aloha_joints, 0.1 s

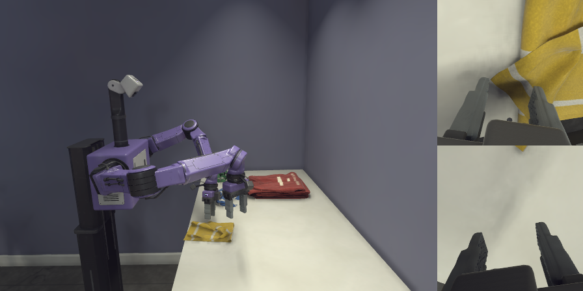R joints 107 49 79 86 -42 -113 -57, 561 -273 983, 0 0 -100, 76 65 0, 58. L joints 113 15 54 101 -47 -60 66, 442 -2 843, -6 -16 -99, -31 -94 17, 48. Torso joints 701. Base. Camera 528 -1280 1456, -2 98 -21, 100 2 -3
[1.978, 0.269, 0.941, 1.758, -0.812, -1.045, 1.146, 0.51, 1.865, 0.858, 1.375, 1.505, -0.738, -1.969, -0.995, 0.61, 0.701, 0.000, 0.000, 0.000]

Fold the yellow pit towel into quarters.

[1.978, 0.270, 0.940, 1.758, -0.813, -1.044, 1.146, 0.51, 1.866, 0.858, 1.373, 1.505, -0.738, -1.970, -0.990, 0.65, 0.701, 0.000, 0.000, 0.000]
